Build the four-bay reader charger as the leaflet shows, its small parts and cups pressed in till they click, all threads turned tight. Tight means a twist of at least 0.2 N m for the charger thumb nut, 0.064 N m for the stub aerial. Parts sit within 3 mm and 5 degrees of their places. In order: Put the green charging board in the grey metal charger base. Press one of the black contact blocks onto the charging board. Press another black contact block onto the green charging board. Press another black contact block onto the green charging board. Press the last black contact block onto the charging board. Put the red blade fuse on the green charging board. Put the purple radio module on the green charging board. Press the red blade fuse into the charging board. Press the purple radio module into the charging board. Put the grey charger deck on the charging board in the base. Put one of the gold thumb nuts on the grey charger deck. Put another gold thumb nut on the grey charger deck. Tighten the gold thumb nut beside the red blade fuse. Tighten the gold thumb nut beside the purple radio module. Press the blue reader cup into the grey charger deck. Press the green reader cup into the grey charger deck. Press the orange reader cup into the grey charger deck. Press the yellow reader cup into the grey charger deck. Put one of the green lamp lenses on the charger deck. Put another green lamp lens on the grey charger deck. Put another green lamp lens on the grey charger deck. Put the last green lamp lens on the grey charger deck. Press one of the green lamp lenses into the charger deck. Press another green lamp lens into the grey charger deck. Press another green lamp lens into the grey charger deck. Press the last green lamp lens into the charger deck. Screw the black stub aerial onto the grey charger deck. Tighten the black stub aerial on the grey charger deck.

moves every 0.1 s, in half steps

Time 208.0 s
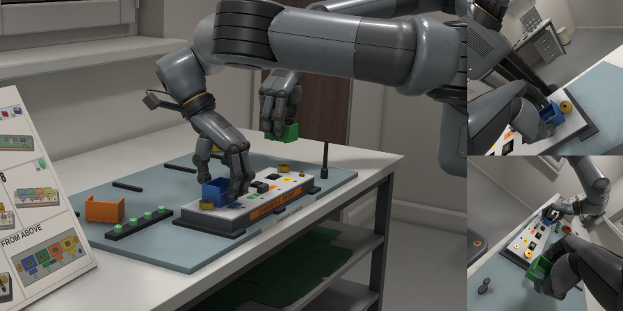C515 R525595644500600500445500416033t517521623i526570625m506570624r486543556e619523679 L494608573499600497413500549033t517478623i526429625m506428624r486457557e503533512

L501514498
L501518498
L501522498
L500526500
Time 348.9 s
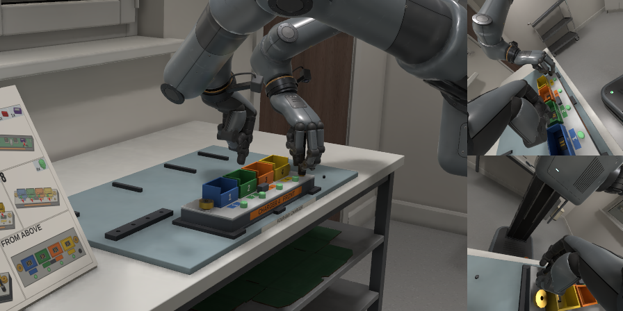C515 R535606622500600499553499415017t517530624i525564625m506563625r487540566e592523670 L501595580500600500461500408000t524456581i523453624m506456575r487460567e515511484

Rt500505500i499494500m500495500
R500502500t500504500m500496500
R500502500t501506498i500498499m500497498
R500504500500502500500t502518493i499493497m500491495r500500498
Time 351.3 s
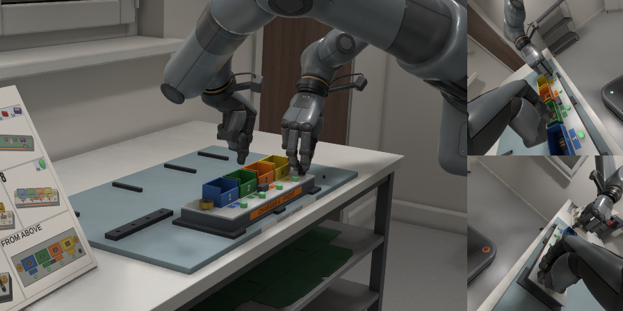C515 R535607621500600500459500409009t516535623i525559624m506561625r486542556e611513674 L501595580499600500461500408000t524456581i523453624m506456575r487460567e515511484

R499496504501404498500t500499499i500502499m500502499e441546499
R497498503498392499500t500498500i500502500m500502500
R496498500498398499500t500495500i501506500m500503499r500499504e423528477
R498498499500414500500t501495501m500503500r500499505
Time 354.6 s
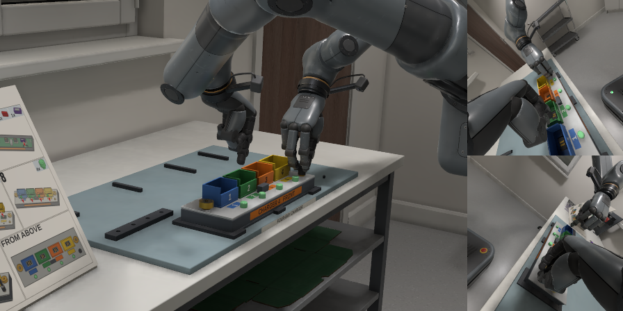C515 R535607621500600500450500414005t516536622i524556624m506560624r486543556e613511674 L501595580500600500461500408000t524456581i523453624m506456575r487460567e515511484

R502498501500494500500t500499500i500501500m500501500
R501496503503464499500t500499500i500501500m500501500e485522505
R499496502503430499500t500498500i500501500m500502500
R497496501498406499500t500498500i500501500e439544498
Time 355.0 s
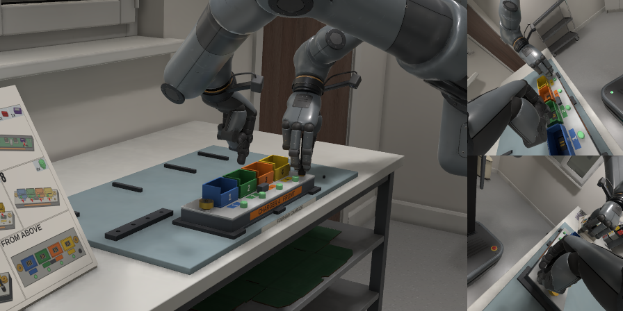C515 R535607622500600501475501403010t516534623i525559625m506563624r486543556e609516675 L501595580499600500461500408000t524456581i523453624m506456575r487460567e515511484

R497498503498394499500t500495500i500505500m500504500r500499502
R496498500499398502500i501506500m500504500r500499505e421528477
R496500500500414500500t500496501m500503500r500499505
R498498499500450500500m500499500r500499505
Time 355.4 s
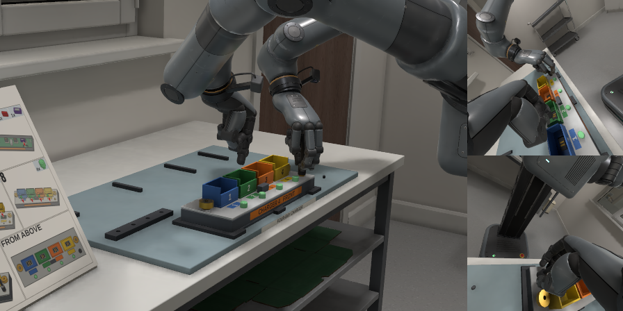C515 R535606622500600500546500411020t516530623i525565624m506567624r487542561e594523671 L501595580499600500461500408000t524456581i523453624m506456575r487460567e515511484

R500500500500482500500m500499500r500499505
Rr500499504
Rt501500500
Rt501503500i500498500m500497500r500500502
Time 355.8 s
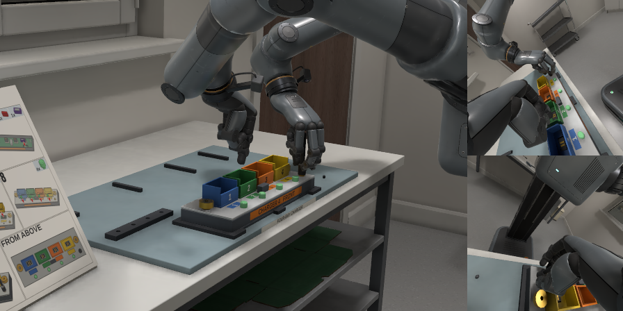C515 R535606622500600499553499415021t516528624i525565625m506566624r487540566e592524671 L501595580499600500461500408000t524456581i523453624m506456575r487460567e515511484

R500502500t500505500i500495500m500495500r500500501
Rt500505500m500495500
Rt500505500i500495500m500495500
R500502500t500503499i500499499m500499499
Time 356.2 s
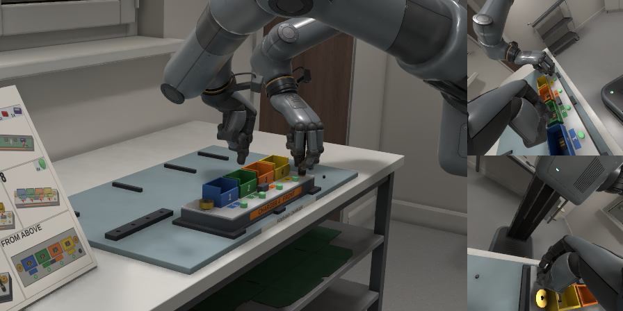C515 R535606622500600500553500415011t517533624i525560625m506561625r487540567e592524671 L501595580499600500461500408000t524456581i523453624m506456575r487460567e515511484

R500504500t502514495i500494498m500494497r500500498
R500504500500502500500t502518493i499493497m500492496r500500497
R500502500500514500500t502520492i499491497m500490496r500500497
R503500499501528498500t502522491i499490496m500488495r500500497
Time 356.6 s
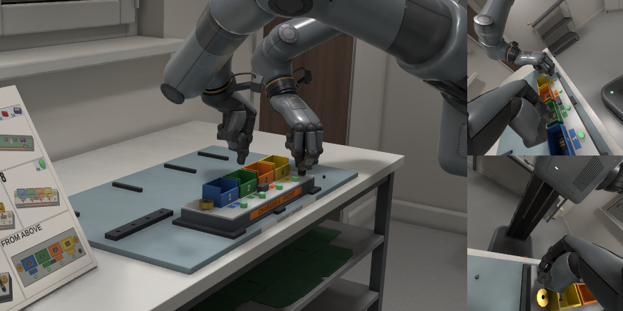C515 R534607622500600500549500413006t517536623i525558624m506560624r487540564e593524671 L501595580500600500461500408000t524456581i523453624m506456575r487460567e515511484

R503500499500540500500t503526488i499488495m500487493r500500497e528486511
R503500499500550500500t503524489i499490496m500488494r500500497
R503500499500554500500r500500497
R503500497500554500500t503523490m500487494
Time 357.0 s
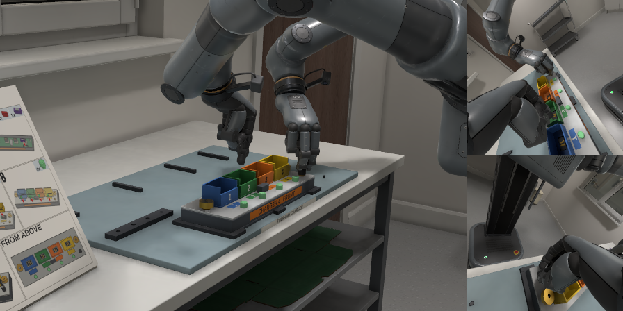C515 R535607622500600500516500401006t517537622i524558623m506560624r487540560e601521674 L501595580500600500461500408000t524456581i523453624m506456575r487460567e515511484

R503500497500556500500t504527487i499488495m500485493r500501497e540478507
R503500497500554500500t505531485i499486494m500484492
R503500497501554498500t505534482i499484493m500482491
R503500499501552498500r500501499
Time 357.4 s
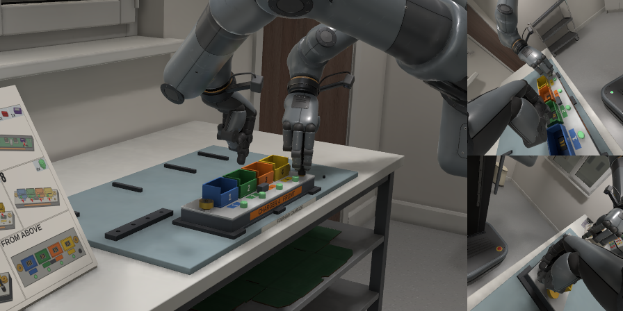C515 R535607622500600500474500404005t516537622i524557623m506560624r487541557e609516675 L501595580500600500461500408000t524456581i523453624m506456575r487460567e515512484

R503500499500544500500e522468493
R503500499500534500500r500501499
R501500498501520498500
hold
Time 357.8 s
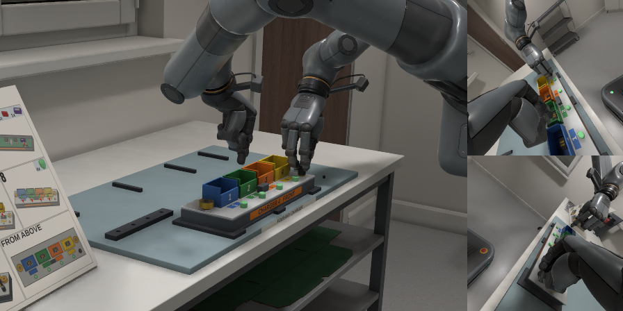C515 R535607621500600499450499414005t515537622i524556623m506560624r486543556e613511674 L501595580499600500461500408000t524456581i523453624m506456575r487460567e515511484

Ri499487494
Rt507531485i499488495m500483491
Rt505521491i499492497m500488494
Rt501507498i500497499m500496498
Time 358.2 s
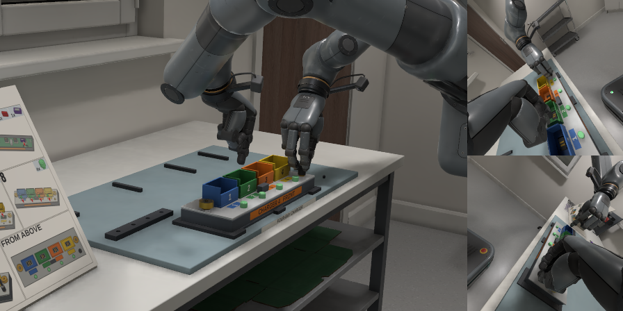C515 R535607621500600499450500414006t515536622i524557623m506560624r486543556e613511674 L501595580499600500461500408000t524456581i523453624m506456575r487460567e515511484

R502498501502494501500t499500500i500500499m500501500
R501498503502466501500t500499500i500501500m500501500
R499496502500432500500t500499500i500501500m500501500
R497496503498404499500t500498500i500501500m500502500e438548500
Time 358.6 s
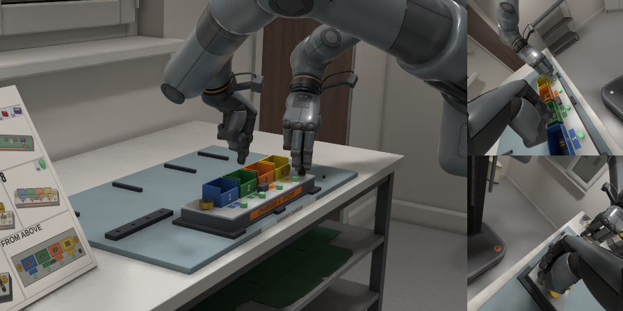C515 R535607622500600500483500401011t515534623i525559623m506563624r486543556e610516675 L501595580499600500461500408000t524456581i523453624m506456575r487460567e515511484

R497498503498392499500t500496500i500503500m500503500
R496498500500398500500i500503500m500503500e419528476
R496500499500414500500t500497500r500500501
R498498499500450500500t501497500i500502500m500499500r500499505
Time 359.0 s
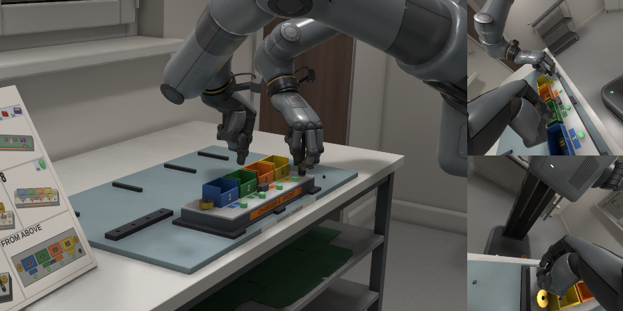C515 R535606622500600499550499413018t515530623i525562624m506566624r486543557e594523671 L501595580499600500461500408000t524456581i523453624m506456575r487460567e515511484

Ri500502501m500499500
R501500503502498501500i500502501r500499505
Rt501499501i500502501r500499505
Rt501501501i500498500m500498500r500499505
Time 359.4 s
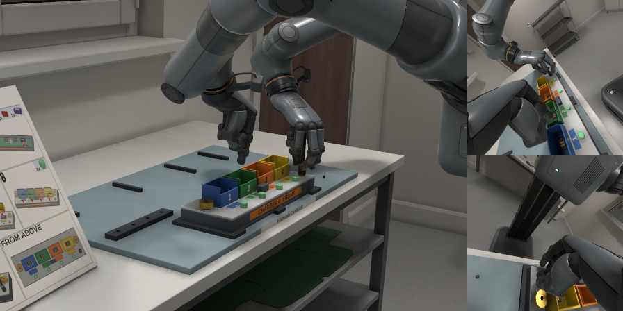C515 R535606622500600500553500415020t516528623i525565625m506565624r487541564e592524671 L501595580499600500461500408000t524456581i523453624m506456575r487460567e515511484

Rt501504500i500495500m500495500r500499504
R500502500t500505500
R500504500t500505500i500495500m500495500
Rt500504500m500500501
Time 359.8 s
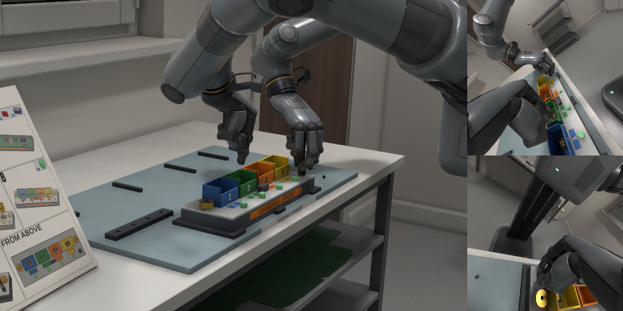C515 R535607622500600500553500415010t517533624i525559625m506560625r487540567e592524671 L501595580499600500461500408000t524456581i523453624m506456575r487460567e515511484

R500502500t500500499i500499500m500499500
R499504502500502500500t501514495i499493497m500493496r500500498
R502504501500514500500t503525490i499488495m500487494r500500497
R502502501500528500500t503526490i499487495m500487494r500500497e519488507
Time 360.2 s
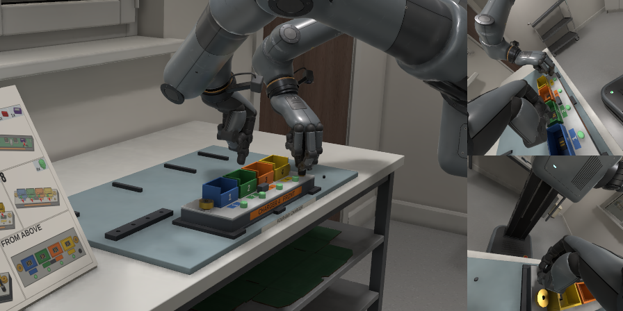C515 R535607622500600500546500411006t516536623i524557624m506559624r487540565e593524671 L501595580500600500461500408000t524456581i523453624m506456575r487460567e515511484

R502500501500540500500r500500497
R503500499500550500500t505528487i499487494m500485492r500500497
R501500498500554500500t506531484i499485493m500483491r500500497
R501500498500554500500t506525489i499490496m500486493r500500497e541482511
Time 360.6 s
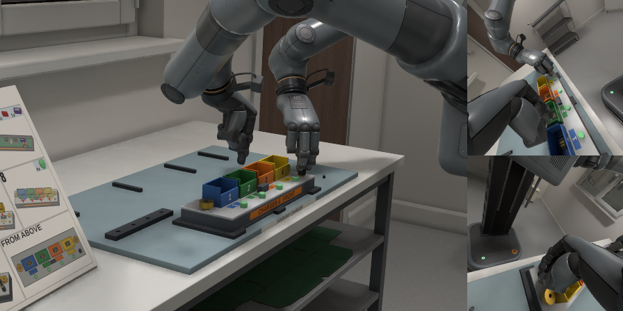C515 R535607622500600500510500401005t514536622i524556623m506560624r487540561e601521674 L501595580499600500461500408000t524456581i523453624m506456575r487460567e515511484

R501500498500554500500t506522491i499492497m500487494r500500497
R501500498500556500500
R501500498500556500500t507524489i499490496m500486493r500501498e536474501
R501500498500552500500t508527488i499489495m500484492
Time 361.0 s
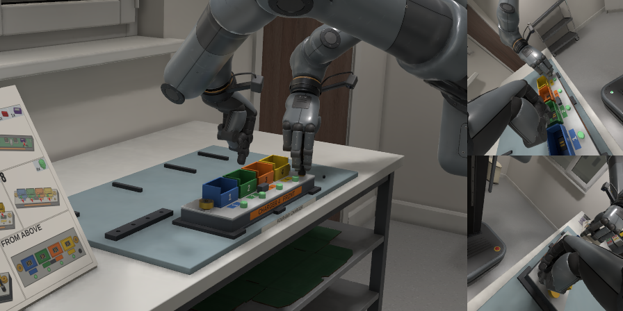C515 R535607621500600500469500405005t513536622i524555623m506560624r487541558e609516675 L501595580500600500461500408000t524456581i523453624m506456575r487460567e515511484

R500500500500544500500t509529486i499488495m500483491r500501499
R500500500500498500500t511529486i499489495r500501499
Rt512529486i499490496m500482491r500501499
Rr500501499
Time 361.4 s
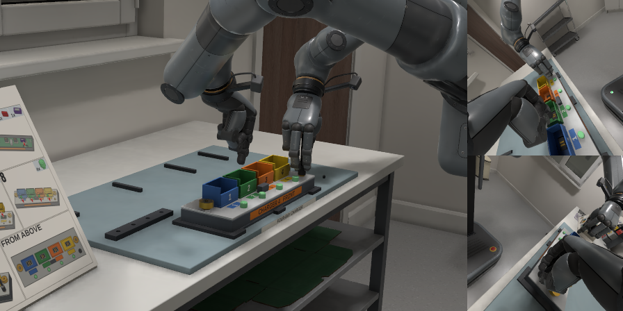C515 R535607621500600500466500406005t513536622i524555623m506560624r487542557e611516675 L501595580500600500461500408000t524456581i523453624m506456575r487460567e515511484

hold
hold
Rt510526488i499490495m500484492 L498494495
R500498500t505512496i500496498m500492497 L492484488500498500500e506504483
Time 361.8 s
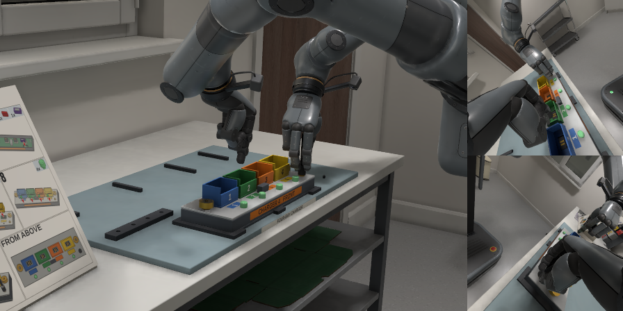C515 R535607621500600500466500406005t513536622i524555623m506561624r486542556e611516675 L500594580499600500461500408000t524456581i523453624m506456575r487460567e515511484

R500496500t500499500i500501500m500500501 L477470470500492500500e515508465
Rm500501500 L459460450500488500500
R500492500t500499500i500502500m500501499 L445466430500484500500
R498484499t500499500i500502500m500501499 L437480418500482500500
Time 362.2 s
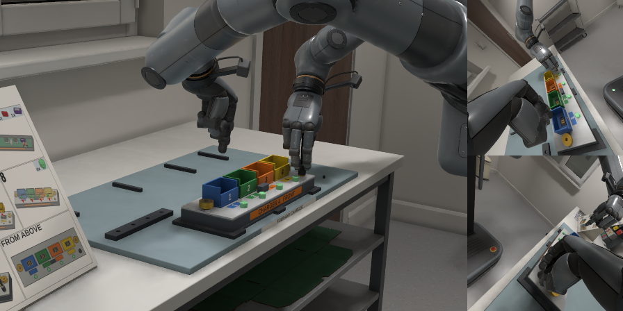C515 R535606621500600500466500406010t513534622i524557624m506563625r486542556e611515675 L491587567499600500470500404000t524456581i523453624m506456575r487460567e520513474

R498468499t500497500i500503500m500503499e508482495 L430492414499480497500
R500452500t502495501i501506501r500499505 L429498411499480497500
R502440501t503495501i501506501m500502500r500497506 L431500412500480500500
R502434501t503497501i500505501r500498507 L434500415499480502500
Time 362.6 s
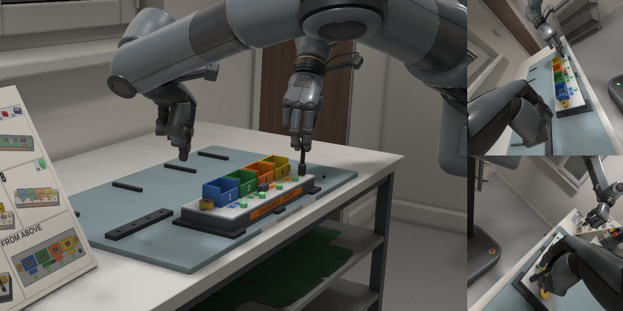C515 R535595621500600500466500406019t515529623i525563624m506566624r487540561e615512675 L475586548500600501485501401000t524456581i523453624m506456575r487460567e527516465

R501434503r500499505 L442500427498482499500
R502444507500504500500t501497500i500504500m500502500r500500504 L455500444500488500500
R502464524500512500500t501492500i501509500m500508500e529488498 L472500466500492500500
R504482546501520498500t501487500i501513500m500513500e538496501 L487500484
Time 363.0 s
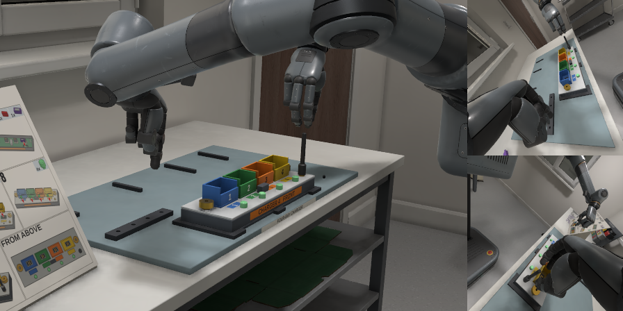C515 R536584625500600500460500408031t516524623i526571625m506571624r487540566e621509674 L467586537501600501494501400000t524456581i523453624m506456575r487460567e529518462

R507492573500532500500t500483500i501516500m500516500e552504503 L495500496
R509498595500542500500t500487500 L500500500
R513500603500546500500
R513504601500544500500i500502500
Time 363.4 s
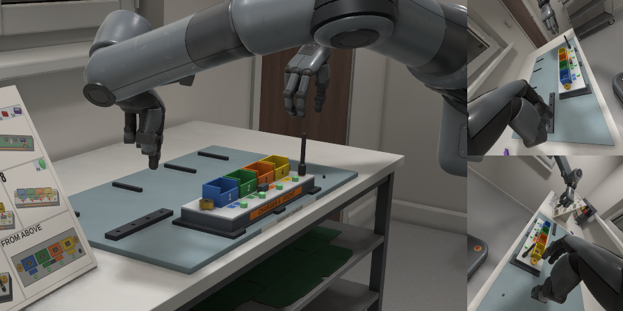C515 R538584645500600500434500425059t517509624i527584625m506584624r487540566e635511675 L467586537500600500494500400000t524456581i523453624m506456575r487460567e529518462

R510510587500538500500
R506516569501532498500
R503510542503520499500
R501504520502508501500
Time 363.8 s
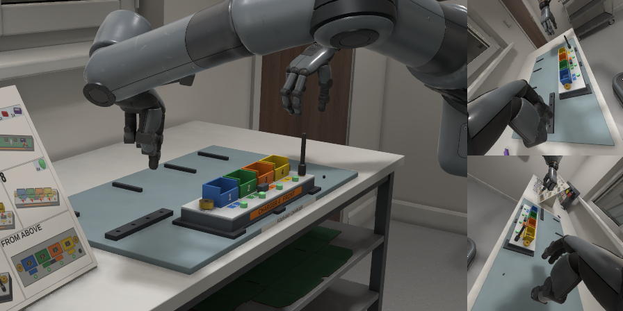C515 R540586658500600500420500440060t517508623i527584625m506585624r487540566e642514675 L466586537500600500494500400000t524456581i523453624m506456575r487460567e529518462

R500500506
hold
R500500500
hold
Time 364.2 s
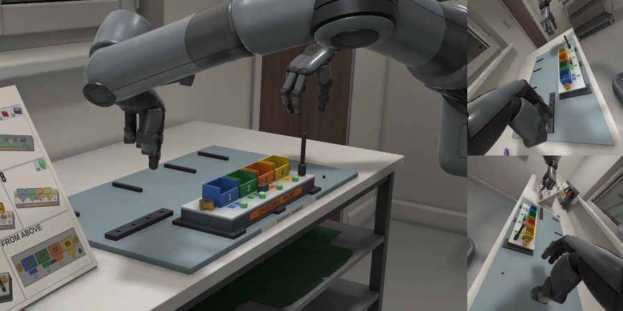C515 R540586659500600500420500440060t517508623i527584625m506585624r487540566e642514675 L466586537500600500494500400000t524456581i523453624m506456575r487460567e529518462

hold
hold
hold
hold
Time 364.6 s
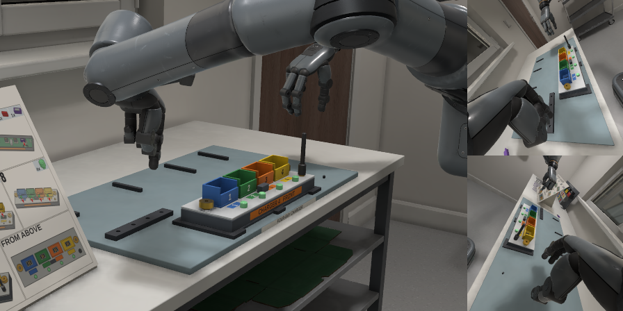C515 R540586659500600500420500440060t517508623i527584625m506585624r487540566e642514675 L466586537500600500494500400000t524456581i523453624m506456575r487460567e529518462

done
